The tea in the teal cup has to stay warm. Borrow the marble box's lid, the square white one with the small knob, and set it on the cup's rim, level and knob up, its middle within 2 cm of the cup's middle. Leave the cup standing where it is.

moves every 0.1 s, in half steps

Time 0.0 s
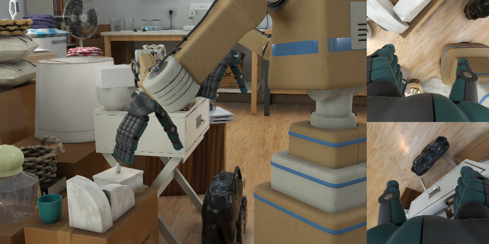C513 R542574718500600499415500447156t500404681i543593684m514593684r486593684l457593684e602533668 L474598589501600500585499553156t500597680i543407683m514407683r486407683l457407683e495537509

R502496498 L502496500t500499500i500501500m500501500r500501500l500501500
L494492510500498500500t500494500i500506500m500506500r500506500l500506500
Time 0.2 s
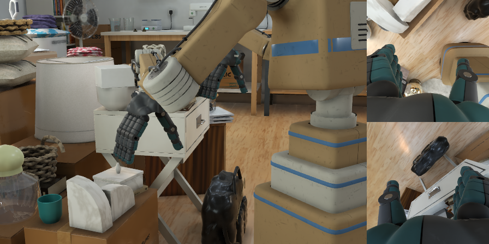C513 R542574718500600499415500447156t500404681i543593684m514593684r486593684l457593684e602533668 L474598589501600500585499553156t500596680i543407684m514407684r486407684l457407684e495537509

L484486526500496500500t500488500i500512500m500512500r500512500l500512500
L469480547500494500500t500488500i500512500m500512500r500512500l500512500
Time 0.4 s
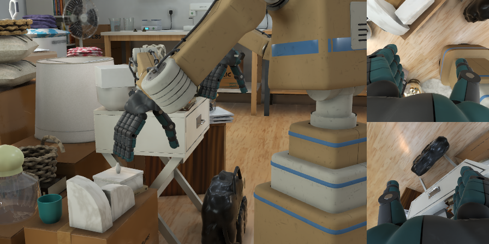C513 R542574718501600499415500447156t500404681i543593684m514593684r486593684l457593684e602533668 L472597593501600500584499555149t500589681i543415684m514415684r486415684l457415684e494538512

R504498500 L459472567500490502500t500490500i500511500m500511500r500511500l500511500
L451468577500486502500t500490499i500511500m500511500r500511500l500511500
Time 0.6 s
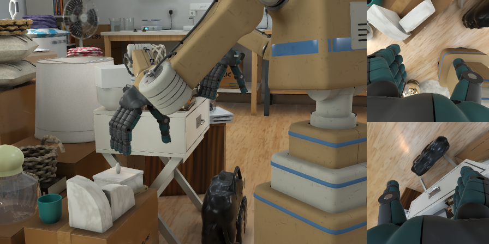C513 R542574718501600499415500447156t500404681i543593684m514593684r486593684l457593684e602533668 L466594602501600500581499558136t500584681i543421684m514421684r486421684l457421684e491540521

L447466581500482502500t500490500i500511500m500511500r500511500l500511500
R502496498 L447466583500480502500t500490500i500511500m500511500r500511500l500511500
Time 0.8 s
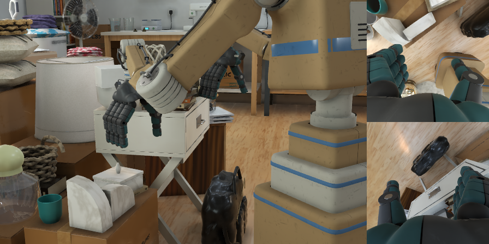C513 R542574718500600500415500447156t500404681i543593684m514593684r486593684l457593684e602534667 L460591611501600500577499564124t500578681i543428684m514428684r486428684l457428684e488542532

L447466583500480502500t500490500i500511500m500511500r500511500l500511500
L447464583502478502500t500490500i500511500m500511500r500511500l500511500
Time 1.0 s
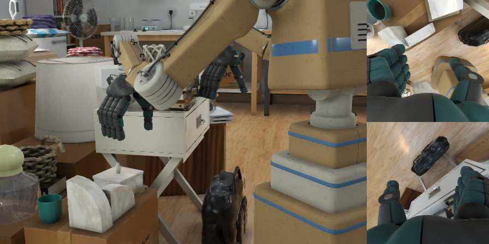C513 R542574718500600500415500447156t500404681i543593684m514593684r486593684l457593684e602534667 L454587620502600500571499570113t500573681i543434684m514434684r486434684l457434684e486542543

L449464581502478504500t500490500i500511500m500511500r500511500l500511500
L447466581500478504500t500490500i500511500m500511500r500511500l500511500
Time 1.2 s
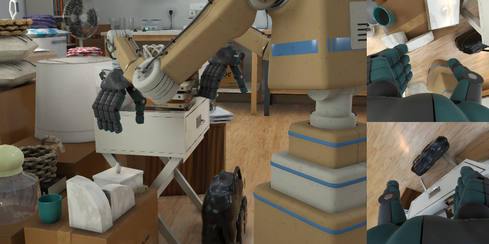C513 R542574718501600500415500447156t500404681i543593684m514593684r486593684l457593684e602534667 L448584629501600500565499576101t500568681i543441684m514441684r486441684l457441684e484540554

L447466583500478504500t500490500i500511500m500511500r500511500l500511500
L447464583502480504500t500490500i500511500m500511500r500511500l500511500
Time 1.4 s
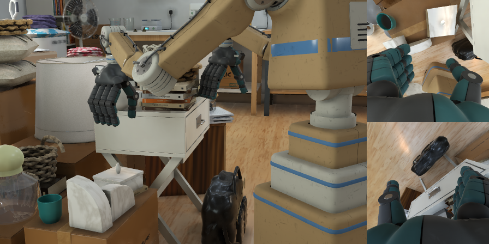C513 R542574718500600500415500447156t500404681i543593684m514593684r486593684l457593684e602534667 L442581639501600499559500581090t500563681i543447684m514447684r486447684l457447684e482537567

L447464583502480504500t500490500i500512500m500512500r500512500l500512500
L449468579502482504500t500490500i500511500m500511500r500511500l500511500
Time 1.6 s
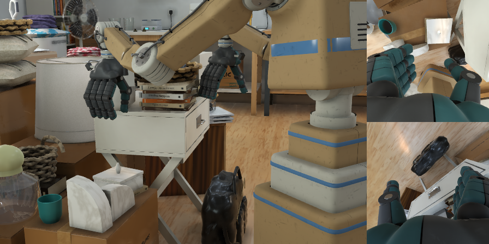C513 R542574718500600500415500447156t500404681i543593684m514593684r486593684l457593684e602534667 L436577648502600499553500585078t500558681i543454684m514454684r486454684l457454684e481531578

L453470571502486504500t500490500i500505500m500505500r500505500l500505500
L463474555502490504500t500489500i500504500m500504500r500504500l500504500
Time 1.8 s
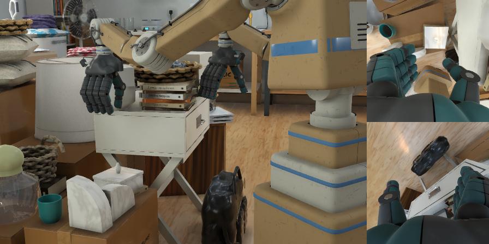C513 R542574718501600499415500447156t500404681i543593684m514593684r486593684l457593684e602534667 L431575656502600499549500587070t500553681i543458684m514458684r486458684l457458684e480524588

L473478540t500489500
L488488520502498504500t500494499i500505499m500505499r500505499l500505499
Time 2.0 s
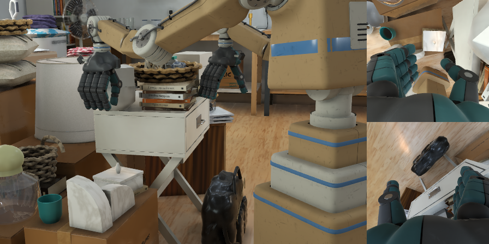C513 R542574718501600499415500447156t500404681i543593684m514593684r486593684l457593684e602534667 L429573660501600499548500588063t500548681i543459684m514459684r486459684l457459684e480519594

L496494506t500498499i500501499m500501499r500501499l500501499
Lt500497499i500501499m500501499r500501499l500501499
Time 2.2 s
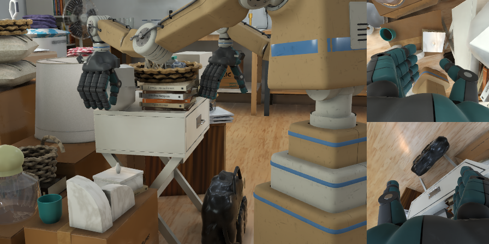C513 R542574718501600499415500447156t500404681i543593684m514593684r486593684l457593684e602534667 L428573660501600500548500588060t500546680i543461683m514461683r486461683l457461683e480518595

Li500499500m500499500r500499500l500499500
hold
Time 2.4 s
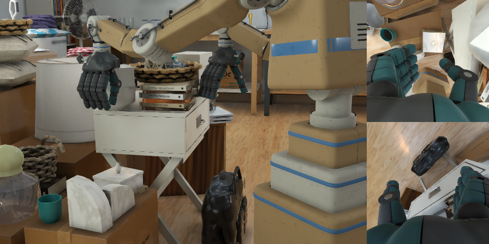C513 R542574718501600499415500447156t500404681i543593684m514593684r486593684l457593684e602534667 L428573660500600500548500588059t500545680i543460683m514460683r486460683l457460683e480518595

R502500500 L504500498t500498500
R502510498e496506506 L504508498e502506512
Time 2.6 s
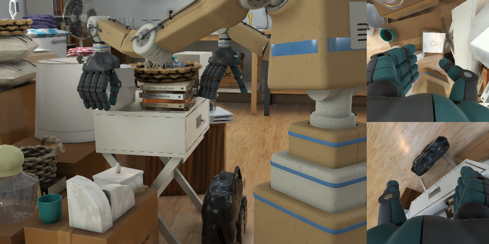C513 R542575718500600499415500447156t500404681i543593684m514593684r486593684l457593684e602534667 L428574660500600500548500588058t500544680i543460683m514460683r486460683l457460683e480518595

R504522498e496522508 L504522496e500522512
R504536498e496536508 L504534496e498534510
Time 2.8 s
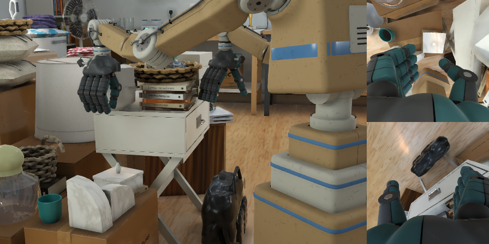C513 R542579718501600499415500447156t500404681i543593684m514593684r486593684l457593684e602537667 L428578660500600500548500588058t500544680i543460683m514460683r486460683l457460683e480522595

R502542500e496540508 L502540498e498540512
R502552498498500500500e496544506 L504548498500500500500e498544512
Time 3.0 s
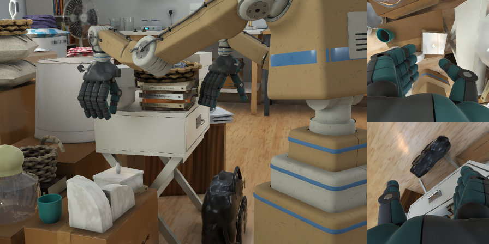C513 R542584718501600499415500447156t500404681i543593684m514593684r486593684l457593684e602542667 L428583660500600500548500588058t500544680i543460683m514460683r486460683l457460683e479527595

R504558496e496544506 L504546498e498544512
R506558496498500498500e496542506 L504540498e498540512
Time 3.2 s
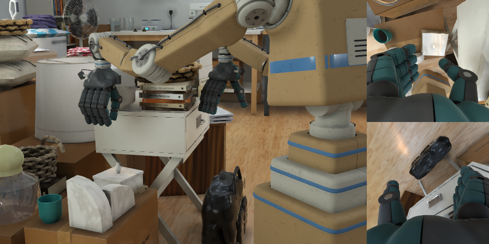C513 R542591718501600498415500447156t500404681i543593684m514593684r486593684l457593684e602548667 L429589660500600500548500588058t500544680i543460683m514460683r486460683l457460683e479533594

R504552494496500498500e494540508 L502532498e496538512
R504554494496500498500e494542508 L502532498e496540512
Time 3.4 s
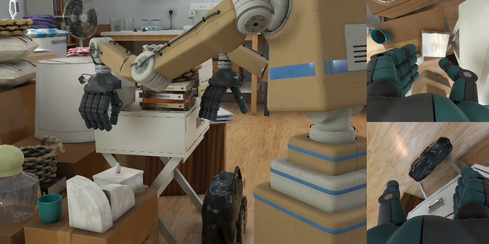C513 R543598717502600496415500447156t500404681i543593684m514593684r486593684l457593684e601554668 L428593660500600500547500588058t500544680i543460683m514460683r486460683l457460683e478538594

R506562494496500498500e496544508 L502536498e496542512
R506560494496500498500e496544506 L504536498e496540512
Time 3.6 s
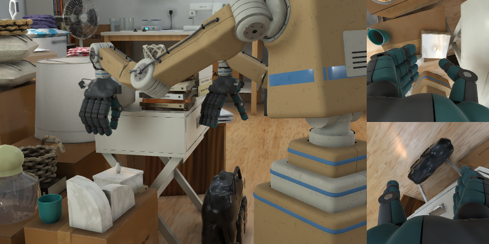C513 R543605717503600495415500447156t500404681i543593684m514593684r486593684l457593684e601559668 L428598660500600500547500588058t500544680i543460683m514460683r486460683l457460683e478544594

R506560494496500498500e496544506 L504536498498500500500e496542512
R506562494496500498500e496546506 L504536498e496542512
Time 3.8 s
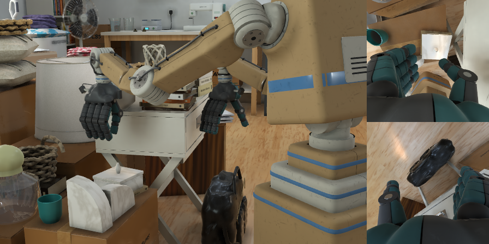C513 R543612716504600493415500447156t500404681i543593684m514593684r486593684l457593684e601565668 L429602660500600499547501588058t500544680i543460683m514460683r486460683l457460683e477549593

R506560494496500498500e496546508 L504534498e494542510
R506558492496500498500e494544508 L502532498e494542508
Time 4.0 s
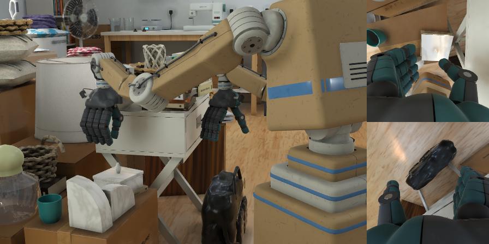C513 R544619716505600492415500447156t500404681i543593684m514593684r486593684l457593684e601571668 L429607660500600499547501588058t500544680i543460683m514460683r486460683l457460683e476554593

R506564492496500498500e496546506 L502536498e494542508
R506564492496500498500e496546506 L502534500e494542508
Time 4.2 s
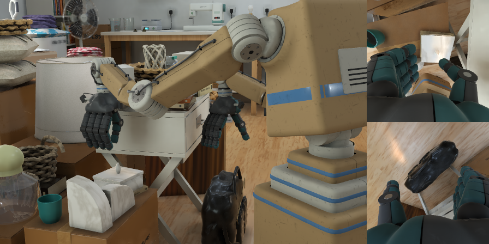C513 R544627715506599490415500447156t500404681i543593684m514593684r486593684l457593684e601577668 L429611660500600499547501588058t500544680i543460683m514460683r486460683l457460683e475560593

R506560490496500498500e494546506 L502532500e492542508
R506562490496500498500e494546506 L502532500e492544506
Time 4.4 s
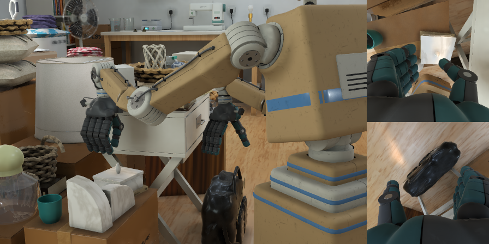C513 R545634714507599489415500447156t500404681i543593684m514593684r486593684l457593684e601583668 L429615660500600499547501588058t500544680i543460683m514460683r486460683l457460683e474565593

R508566490494500496500e496548508 L502534498502500500500e492546506
R508558492e496548508 L502528498e490544506
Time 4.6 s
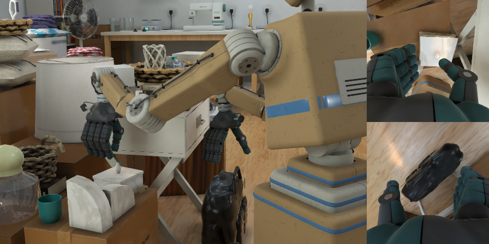C513 R546642713509599486415500447156t500404681i543593684m514593684r486593684l457593684e601589668 L429619660500600500547500588058t500544680i543460683m514460683r486460683l457460683e473570592

R504538494498500498500e496542508 L502516500e490536508
R502518494498500500500e494520508 Le494518510
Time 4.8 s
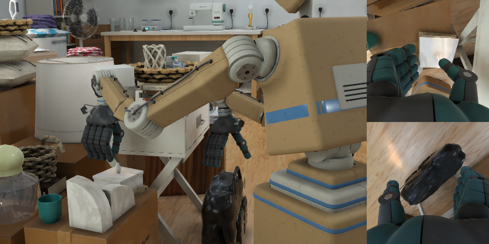C513 R546645712509599486415500447156t500404681i543593684m514593684r486593684l457593684e601594668 L429621660500600500547500588058t500544680i543460683m514460683r486460683l457460683e471575591

R502502498
hold
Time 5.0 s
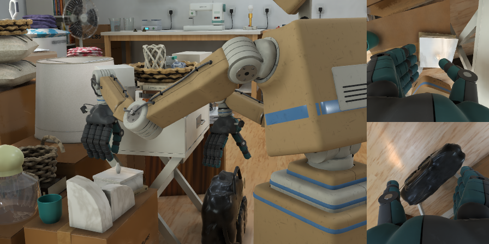C513 R546645713509599486415500447156t500404681i543593684m514593684r486593684l457593684e601595668 L428620660500600500547500588058t500544680i543460683m514460683r486460683l457460683e471575591

L504500498500500500500
hold
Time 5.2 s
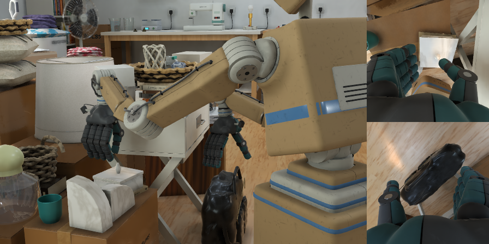C513 R546645712509599485415500447156t500404681i543593684m514593684r486593684l457593684e601595668 L429621660500600500547500588058t500544680i543460683m514460683r486460683l457460683e471575591

L502498498
L510502504t500495500i500505500m500505500r500505500l500505500
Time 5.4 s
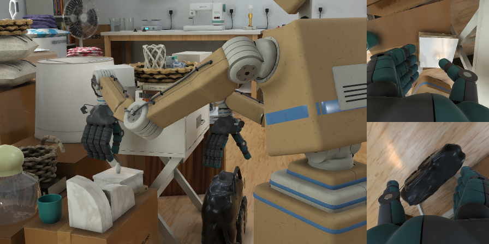C513 R546645712509599485415500447156t500404681i543593684m514593684r486593684l457593684e601595668 L429621660500600500547500588058t500544680i543460683m514460683r486460683l457460683e471575591

L526514514t500489500i500511500m500511500r500511500l500511500
L536534523t500496500i500501500m500501500r500501500l500501500
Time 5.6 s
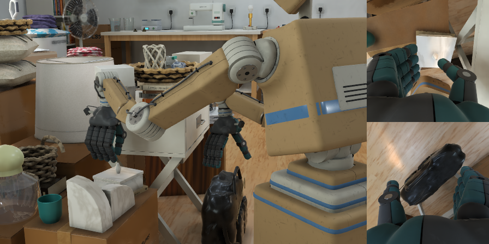C513 R546645712509599485415500447156t500404681i543593684m514593684r486593684l457593684e601595668 L432623662500600500547500588047t500539680i543466683m514466683r486466683l457466683e472577592

L538556525t500487497i500504499m500504499r500504499l500504499
L528562518t500497500i500503500m500503500r500503500l500503500
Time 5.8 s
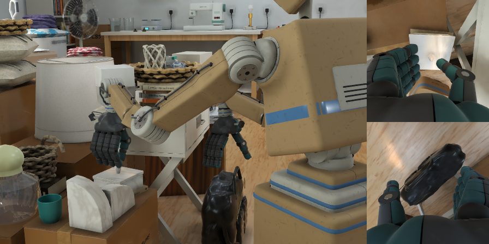C513 R546645712509599485415500447156t500404681i543593684m514593684r486593684l457593684e601595668 L436631665500600500547500588044t500535679i543466683m514466683r486466683l457466683e476580594

L516552508t500496500
L506538500
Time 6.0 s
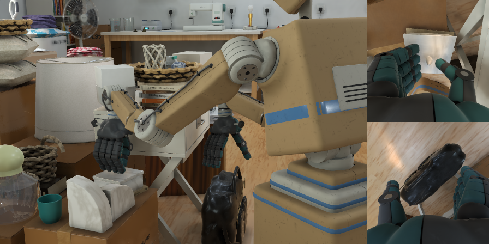C513 R546645712509599485415500447156t500404681i543593684m514593684r486593684l457593684e601595668 L437636666500600500547500588039t500534680i543469683m514469683r486469683l457469683e478583595

L502526498t500494499
L502514498t500484496i500506499m500506499r500506499l500506499
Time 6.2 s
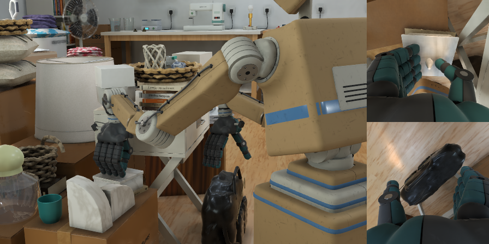C513 R546645712509599485415500447156t500404681i543593684m514593684r486593684l457593684e601595668 L437639666500600500547500588036t500532679i543470683m514470683r486470683l457470683e479584595

Lt500498500i500501500m500501500r500501500l500501500
Lt500495500i500503500m500503500r500503500l500503500
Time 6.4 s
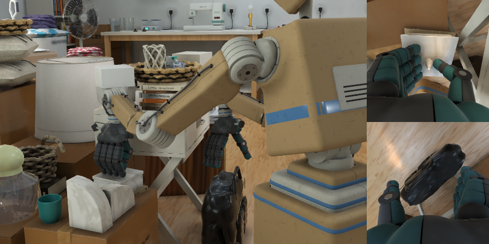C513 R546645712509599485415500447156t500404681i543593684m514593684r486593684l457593684e601595668 L437639666500600500548500588030t500528679i543472683m514472683r486472683l457472683e479584595

Lt500497500i500502500m500502500r500502500l500502500
Lt500499500i500501500m500501500r500501500l500501500
Lt500499500i500502500m500502500r500502500l500502500
Lt500493498i500504499m500504499r500504499l500504499
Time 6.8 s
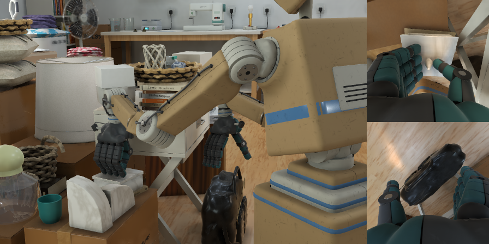C513 R546646712509599485415500447156t500404681i543593684m514593684r486593684l457593684e601595668 L437639666500600500548500588028t500527679i543473683m514473683r486473683l457473683e479584595

Lt500484494i500508498m500508498r500508498l500508498
Lt500476490i500511497m500511497r500511497l500511497
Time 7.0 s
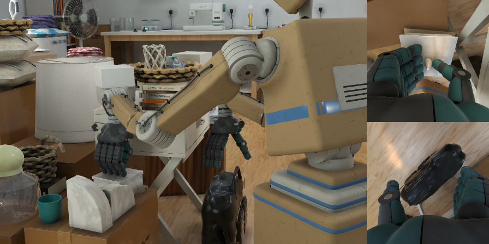C513 R546646712509598485415500447156t500404681i543593684m514593684r486593684l457593684e601595668 L437639666500600500548500588019t500522678i543478682m514478682r486478682l457478682e479584595

hold
L500492498t500481492i500508498m500509498r500508498l500509498
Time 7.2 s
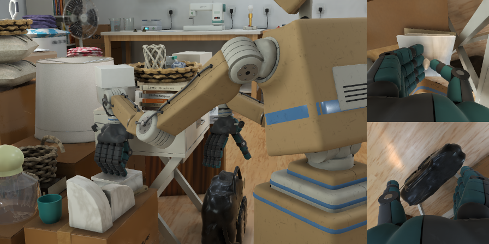C513 R546645712509599485415500447156t500404681i543593684m514593684r486593684l457593684e601595668 L437639666500600499548500588013t500518676i543480681m514479681r486480681l457480681e479584595

L500482498t500482493i500508498m500509498r500509498
L502470498l500509498
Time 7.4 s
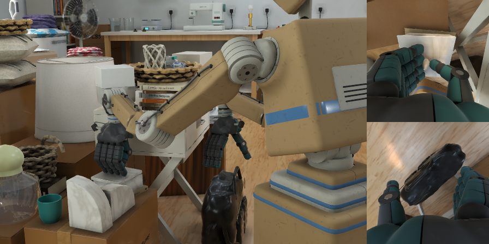C513 R546646712509599485415500447156t500404681i543593684m514593684r486593684l457593684e601595668 L436638665500600499547500588010t500516676i543480682m514480682r486480682l457480682e479584595

L502460500t500482493i500509498
L502456500m500510497r500509497l500509497
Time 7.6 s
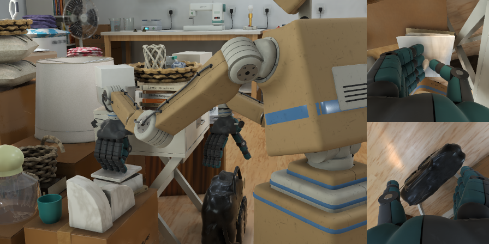C513 R546645712509599485415500447156t500404681i543593684m514593684r486593684l457593684e601595668 L437634665500600500547500588010t500516676i543480682m514480682r486480682l457480682e478583594

L502460500
L502472500
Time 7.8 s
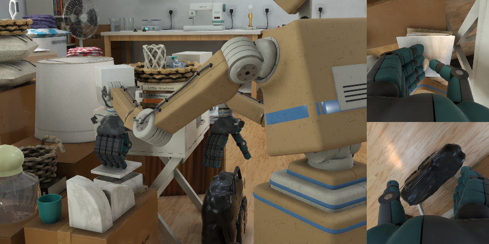C513 R546645712509599485415500447156t500404681i543593684m514593684r486593684l457593684e601595668 L437631665500600500547500588010t500517676i543480682m514480682r486480682l457480682e477582594

hold
hold
hold
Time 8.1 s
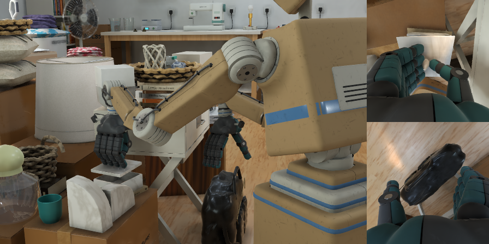C513 R546645712509599485415500447156t500404681i543593684m514593684r486593684l457593684e601595668 L437631666500600500547500588010t500517676i543480682m514480682r486480682l457480682e477582595

hold
L502492498
L502490498
L504488498
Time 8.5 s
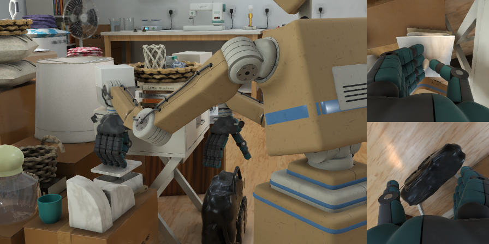C513 R546645712509599485415500447156t500404681i543593684m514593684r486593684l457593684e601595668 L437631665500600500547500588010t500517676i543480682m514480682r486480682l457480682e477582595

hold
hold
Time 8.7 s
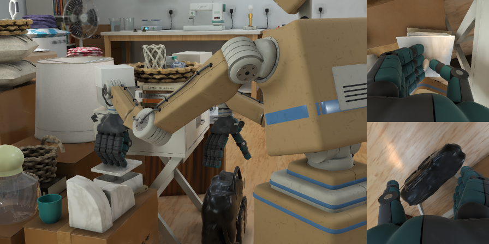C513 R546645712509599485415500447156t500404681i543593684m514593684r486593684l457593684e601595668 L437630666500600500547500588010t500517676i543480682m514480682r486480682l457480682e477582595

hold
L484492484
